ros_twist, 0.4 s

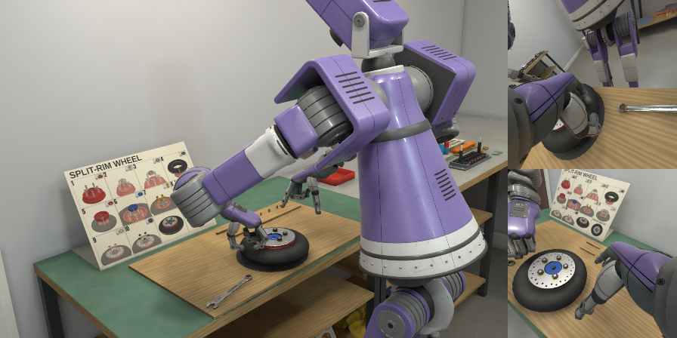R 357 -111 117, -9 36 -93, 97 23 -1, 72, tips 15 -12 123, 15 105 124, 6 43 74, -10 40 66. L 346 111 63, -8 0 -100, 75 66 -6, 12, tips 18 -28 107, 17 -66 108, 6 -44 74, -10 -41 66. Base. Camera -591 967 709, 69 -65 -31, -70 -71 -5

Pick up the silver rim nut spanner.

right_twist: {linear: {x: 0.000, y: 0.090, z: -0.027}, angular: {x: 0.52, y: 0.08, z: -0.39}}
right_gripper: {position: 0.072}
right_thumb: {thumb_x: 0.000, thumb_y: 0.000, thumb_z: 0.000}
right_index: {index_x: 0.000, index_y: 0.000, index_z: 0.000}
right_middle: {middle_x: 0.000, middle_y: 0.000, middle_z: 0.000}
right_ring: {ring_x: 0.000, ring_y: 0.000, ring_z: 0.000}
left_twist: {linear: {x: -0.066, y: 0.151, z: -0.043}, angular: {x: -0.02, y: -0.10, z: -0.68}}
left_gripper: {position: 0.012}
left_thumb: {thumb_x: 0.000, thumb_y: 0.000, thumb_z: 0.000}
left_index: {index_x: 0.000, index_y: 0.000, index_z: 0.000}
left_middle: {middle_x: 0.000, middle_y: 0.000, middle_z: 0.000}
left_ring: {ring_x: 0.000, ring_y: 0.000, ring_z: 0.000}
cmd_vel: {linear: {x: 0.000, y: 0.000}, angular: {z: 0.000}}
